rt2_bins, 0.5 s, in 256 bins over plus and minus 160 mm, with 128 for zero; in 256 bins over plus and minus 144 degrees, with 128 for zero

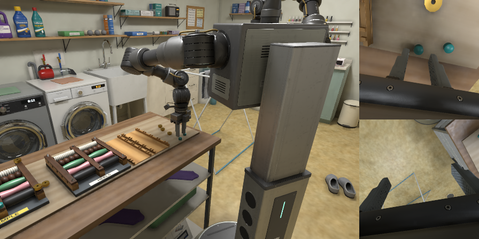R 339 -188 453, 0 0 -100, 0 100 0, 110. L 352 203 52, 0 0 -100, 46 -89 0, 36. Base. Camera -610 589 582, 85 -34 -40, -36 -93 1

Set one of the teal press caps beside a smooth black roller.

0 128 128 128 128 128 128 0 128 128 113 128 128 128 171 128 128 128
